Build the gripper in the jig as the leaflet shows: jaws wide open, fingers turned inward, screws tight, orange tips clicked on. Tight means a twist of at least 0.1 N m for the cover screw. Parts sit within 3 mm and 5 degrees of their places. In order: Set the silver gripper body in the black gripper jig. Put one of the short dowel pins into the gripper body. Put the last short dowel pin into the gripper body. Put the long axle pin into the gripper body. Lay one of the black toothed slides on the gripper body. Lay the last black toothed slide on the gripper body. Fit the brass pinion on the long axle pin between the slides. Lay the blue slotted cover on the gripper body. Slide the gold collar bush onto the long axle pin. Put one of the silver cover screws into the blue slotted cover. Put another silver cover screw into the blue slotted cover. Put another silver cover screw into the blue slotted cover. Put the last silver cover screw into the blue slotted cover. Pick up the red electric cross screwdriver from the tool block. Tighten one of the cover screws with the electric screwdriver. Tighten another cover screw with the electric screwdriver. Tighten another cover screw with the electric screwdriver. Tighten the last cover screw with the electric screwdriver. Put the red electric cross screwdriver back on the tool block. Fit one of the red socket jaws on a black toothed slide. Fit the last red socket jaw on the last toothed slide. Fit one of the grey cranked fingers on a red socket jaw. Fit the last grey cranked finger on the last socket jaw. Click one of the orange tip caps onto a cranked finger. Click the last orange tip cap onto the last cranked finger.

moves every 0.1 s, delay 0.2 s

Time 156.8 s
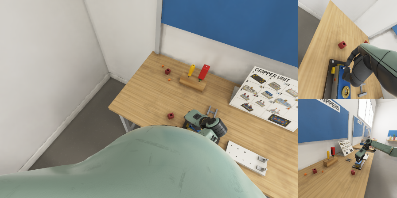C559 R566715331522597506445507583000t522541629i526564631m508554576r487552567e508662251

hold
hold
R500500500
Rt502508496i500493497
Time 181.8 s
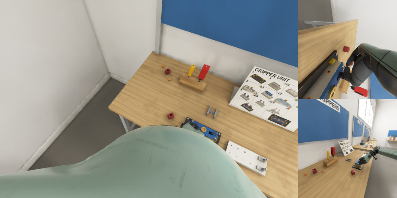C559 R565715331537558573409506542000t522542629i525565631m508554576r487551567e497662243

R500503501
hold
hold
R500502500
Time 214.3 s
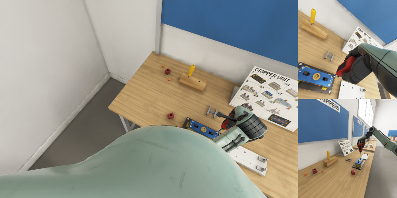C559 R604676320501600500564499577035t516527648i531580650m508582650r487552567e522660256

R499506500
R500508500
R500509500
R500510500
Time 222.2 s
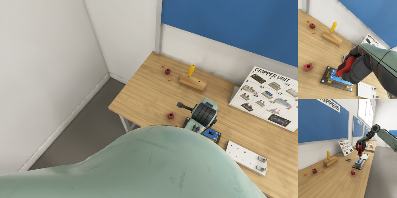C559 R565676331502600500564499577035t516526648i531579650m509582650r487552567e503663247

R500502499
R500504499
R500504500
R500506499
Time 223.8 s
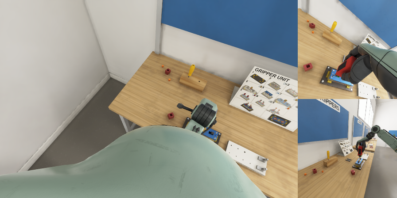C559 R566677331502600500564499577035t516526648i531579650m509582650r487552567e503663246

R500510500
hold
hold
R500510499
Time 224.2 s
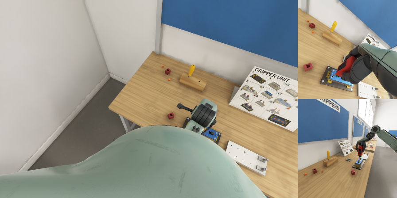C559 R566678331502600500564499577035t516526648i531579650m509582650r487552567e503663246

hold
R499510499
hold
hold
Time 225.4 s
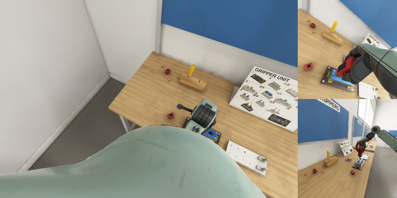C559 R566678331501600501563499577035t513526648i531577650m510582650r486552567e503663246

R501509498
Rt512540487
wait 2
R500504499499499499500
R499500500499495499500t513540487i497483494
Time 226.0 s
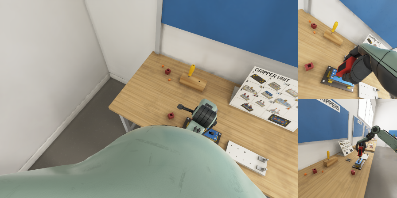C559 R566678331501600501563499578035t513526648i531578650m510582650r486552567e503663246

R500498500499489499500
R499497500500482499500
R499497500500479500500
R499497500500479500500
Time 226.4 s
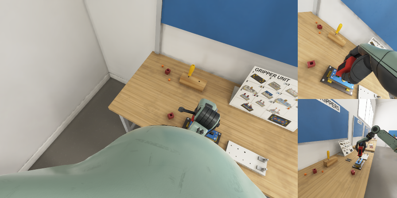C559 R565678331502600500547499588036t519526649i531580650m509581650r487552567e503663246

R500498500500481500500
R500498500500484500500t504540487i497479493m498483493
R500497500500491500500
R500496499
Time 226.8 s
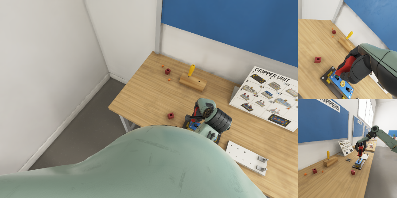C559 R565677331502600501519499598036t521526649i531580650m508581650r487552567e507662250

R499496499t503540487
hold
hold
hold
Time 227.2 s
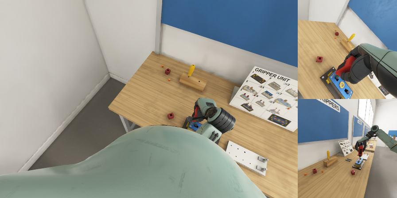C559 R565676331502600501517499599036t520526649i530580650m508581650r487552567e508662250

R503493508500501500500t503539487i498480493
R506486518500502500500
R511486533500505500500
R516491547500507500500
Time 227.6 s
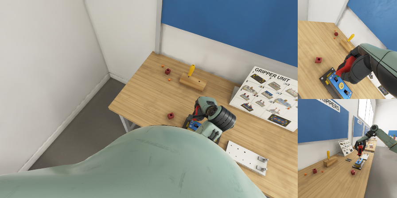C559 R567673337502600500520499598036t519526649i531580650m508581650r487552567e511662254

R518493556500508500500t502539487i498480494
R519494560501508500500
R520495561501509500500
R520496561501509499500
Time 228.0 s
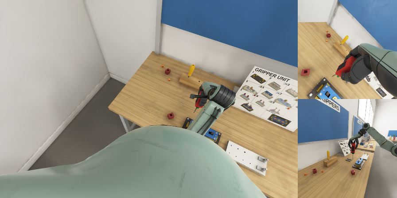C559 R574670358501600500530500595035t517526648i531580650m508581650r487552567e522657270

R519496561501509499500
R519498560501509499500
R519499557501508499500
R518499553502507498500
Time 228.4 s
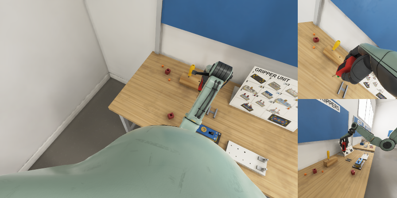C559 R582670385500600499543501590035t517526648i531580650m508582650r487552567e531647290

R516499548502507498500
R514500543501507499500
R512501539502506499500
R510502531502504499500
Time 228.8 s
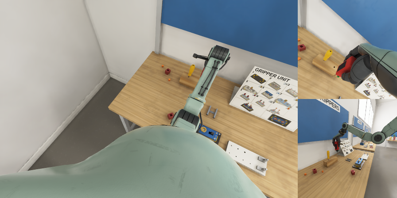C559 R590670407501600498552501585035t516526648i531580650m508582650r487552567e537634307

R508504522501503499500
R505505512501502499500
R502505504
R500503500
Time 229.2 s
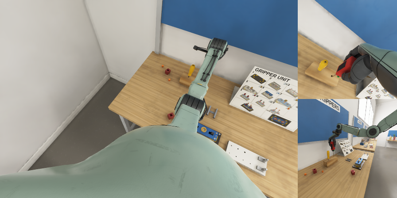C559 R593672417501600499556500583035t516526648i531580650m508582650r487552567e539625315

hold
R500500499
hold
hold
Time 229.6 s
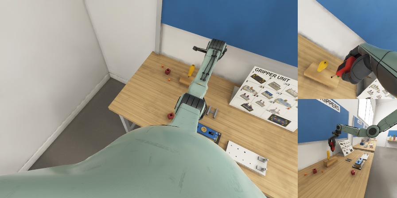C559 R593673418502600500556499583035t516526648i531580650m508582650r487552567e539626315

hold
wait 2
Rt503539487m500482493
R499498500
hold
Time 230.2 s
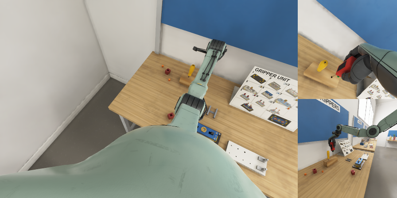C559 R593674417502600500556499583035t516526648i531579650m508582650r487552567e539626314

hold
R500498499500501500500
R501498498501503500500
R501499498501504501500
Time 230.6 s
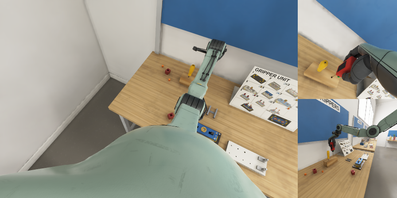C559 R593673417502600500557499582035t515526648i532579650m509582650r487552567e539626314

R500499498501503501500
R500498499t506539488
R500501499
R500504500
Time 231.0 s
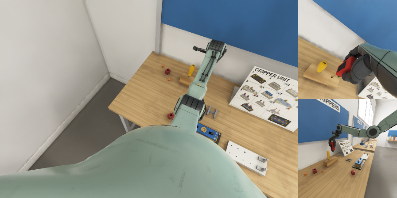C559 R593674417501600501560499580035t515526648i532579650m509582650r487552567e538627314

R500510500
R500514500
R500516499
R500515499
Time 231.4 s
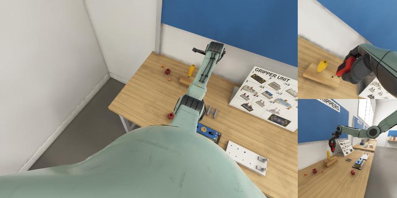C559 R593678417501600501560499580035t515526648i532579650m509582650r487552567e538627313

R500515499
R499515500
R499516500t507539488
R500515500
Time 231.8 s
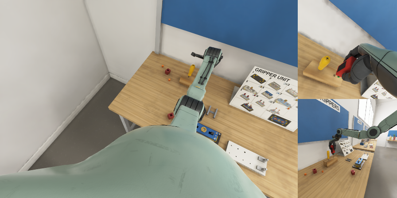C559 R593687417501600501560499580035t515526648i532579650m509582650r487552567e538628313

R500509500
R500502500
hold
R499499499
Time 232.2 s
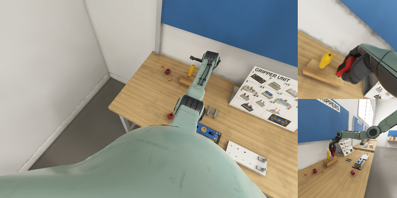C559 R594690417501600501560499580035t516526648i532579650m509582650r487552567e538627313

hold
hold
R500499500t505530492i497485496m499486495
Rt502510499i499495499m499495499
Rt500499500i501500500m500501500
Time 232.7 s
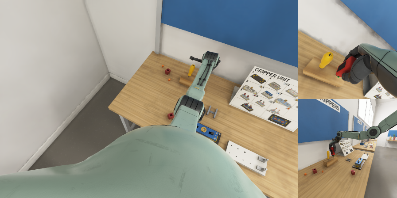C559 R593691417501600501560499580036t516526648i531579650m509582650r487552567e538627313

Ri501501500
Rm500501500
Rt500500499i499501500m500501500
Rt500498500i499503500m500503500
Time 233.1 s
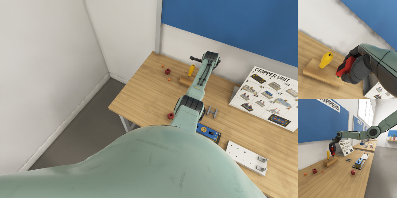C559 R594690417501600501560499580040t516523649i532581651m509584650r487552567e538627313

Rt501496500i499509499m500506499r500499504
Rt502494500i500511499m499508499r500499506
Rt503497500i500508500m499506500r500499506
Rr500499506
Rt502501500r500499506
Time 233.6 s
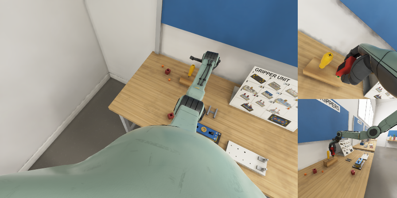C559 R594690417501600501560498580053t517519648i531591650m509591650r487550572e538627314

Rr500498505
Rr500499503
hold
hold
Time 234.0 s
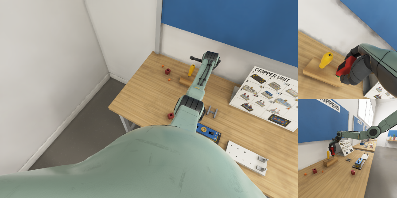C559 R594690417501600501560499580055t519519648i531593650m508593650r487548579e538627314

R500496500t500497501i499503500m500503500
R500491500
R500489500t500498500
R500489500
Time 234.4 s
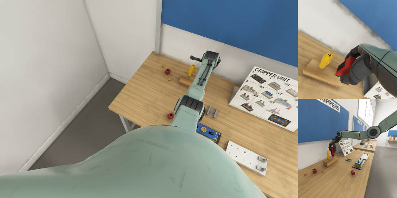C559 R594688417501600501560498580060t519516649i530595650m508595650r487548579e538628313

R500489500
R500488500
R500484500
R499479499
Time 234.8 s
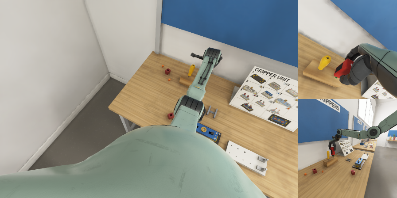C559 R594683417501600501560498580060t519516649i530596650m508596650r487548579e538628313

R495470494500501500500
R490465488499503500500
R482475479499505500500
R475488471500507501500
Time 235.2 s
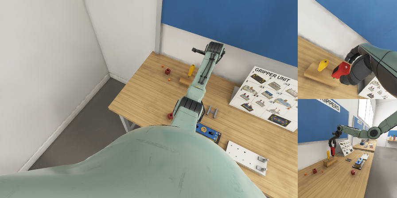C559 R590669413501600502563498578060t519516649i530596650m508596650r487548579e536630312

R472497466499508501500
R468500462499509500500
R464504457499511501500
R461508454498511501500
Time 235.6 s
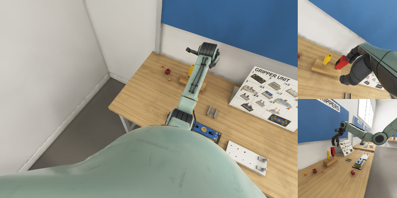C559 R577668397501600502572497569060t519516649i530596650m508596650r487548579e527642301

R460512452498511501500
R460517452498511501500
R461521453498512501500
R462526455498511501500
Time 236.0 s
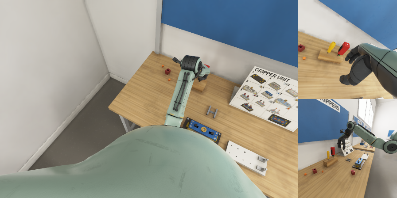C559 R562672379501600502582498557060t519516649i530596650m508596650r487548579e515654284

R463532457499510501500
R467540460499510501500
R471546464499509501500
R477549472499506501500
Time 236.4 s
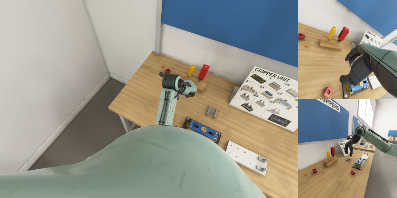C559 R546686360501600501590499543060t519516649i530596650m508596650r487548579e506661264

R483551480499504500500
R490544488499503500500
R495534494
R498523497500501501500
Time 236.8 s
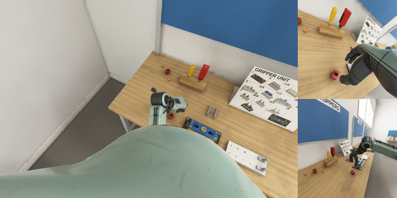C559 R538707351501600500593499536060t519516649i530596650m508596650r487548579e503662251

R499515499
R500507500
R500502500
hold
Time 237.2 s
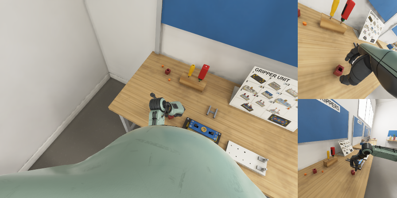C559 R538714350500600500594500535060t519516649i530596650m508596650r487548579e503662250

R500500500
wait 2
R499506502t500504500i500497500m500497500
R499513504t500506500i500495500m500495500
R499517504i500495500m500495500
R499518503t500504500i500494500m500495500
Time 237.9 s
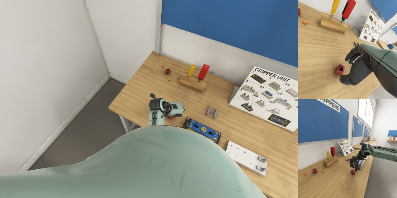C559 R537718351500600500594500535053t519520649i530592650m508592650r487548579e503662250

R499516502t500504500i500494500m500495500
R499513501i500494500m500495500
R500509500t500504500i500494500m500495500
R500505500t500504500i500494500m500495500
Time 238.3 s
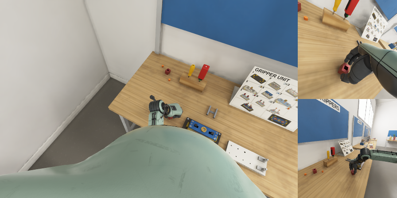C559 R537725352500600500594500535043t519524649i530586650m508587650r487548579e503662251

Rt500504500i500494500m500495500
R500501500t500504500i500493500m500495500
Rt500500499i500498500m500494500
Rt500506499i500496499m500497499
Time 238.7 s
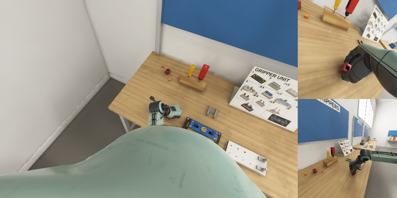C559 R537726352500600500594500535033t519527649i531579651m508580650r487548579e503662251

Rt502519496i499491497m499493497r500500497
Rt503531491i498486495m499489494r500500496
Rt503533490i498485495m499487494
Rt503533490i498483495m500486495r500500497
Rt503532490r500500497
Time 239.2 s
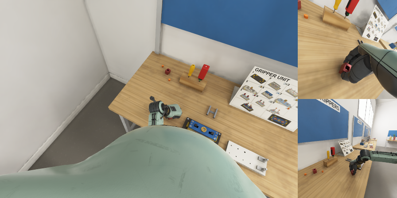C559 R537726352500600500594500535030t520529648i530578650m508579649r487549576e503662251

Rr500500497
Rr500501497
R500496500r500501497
R500490499500499500500
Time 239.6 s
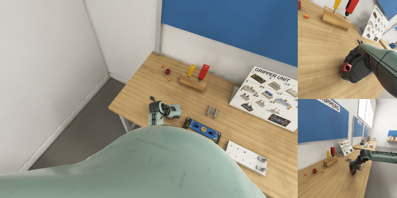C559 R537726352500600500594500535030t519530648i531578650m509579650r487549573e503662251

R503480498500498500500m499485494r500501497
R509470495500495500500
R520466489500489500500
R529467483500484500500r500502499
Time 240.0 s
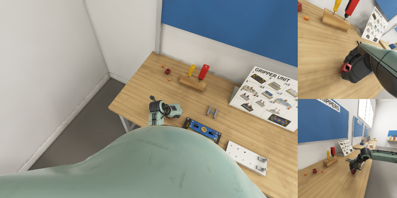C559 R538720351500600500593500538030t519530648i531578650m509579650r487550569e503662249

R533474480500483500500
R533482481500483499500
R532489482500482499500
R532493482500482500500
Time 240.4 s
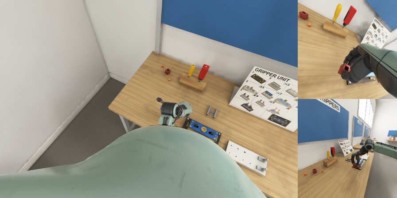C559 R551707344499600500581500558030t519530648i531578650m509579650r487552568e501662242

R532495482500483499500
R531497482500484499500
R527500484500486499500
R521503488500489499500
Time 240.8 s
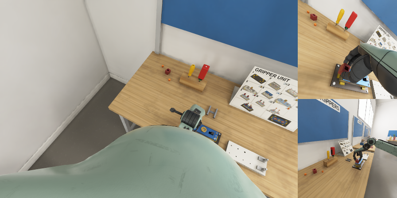C559 R565704336500600500562500578030t519530648i531578650m509579650r487552568e499662242

R514505492499493499500
R506507496499497499500
R502507499t505532490
R500504499500500500500
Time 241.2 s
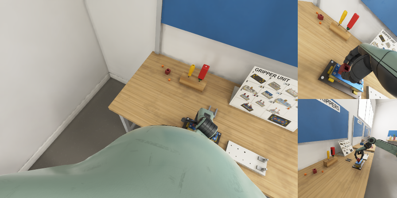C559 R573705331500600500550500586030t519530648i531578650m509579650r487552568e500663244

hold
hold
hold
hold
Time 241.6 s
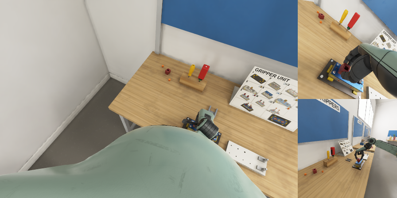C559 R573706331501600501550499587030t520529649i531578650m509579649r487552568e500663244

R501502502498499500500
R503502504498498500500
R503502503
hold
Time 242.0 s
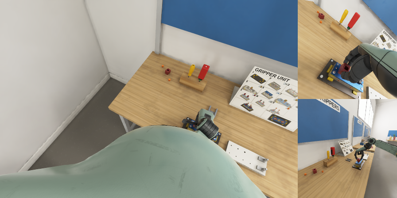C559 R574706331501600499549500587030t520529649i531578650m509578649r487552568e502663245

R500501500
R500503500
R500506500
R500507501
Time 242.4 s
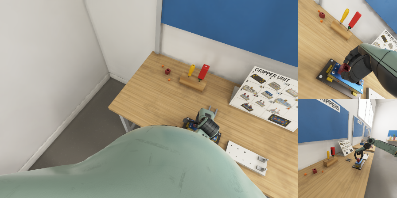C559 R574707332500600499548501587030t520529649i531578650m509578649r487552568e502663245

R500506501500499500500
R500506500
R500505500i498483494m498487495
hold
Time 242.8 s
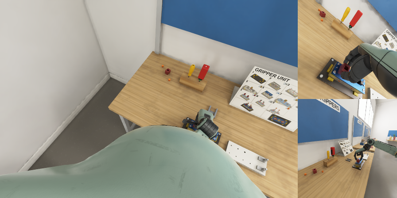C559 R574710332500600499548501588030t521529649i531578650m509578649r487552568e502663245

R500505501
hold
hold
Rt502525493i498488496m500491497
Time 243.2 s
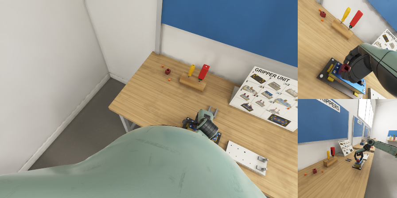C559 R574710332501600499548500588030t521529649i531578650m508578649r487552568e502663245

Rt500509498i499496499m500497499
Rt500499500i500501500m500501500
hold
Ri500501500m500501500
Rt500501500i500501500m500501500
Rt500498500i500503500m500503500
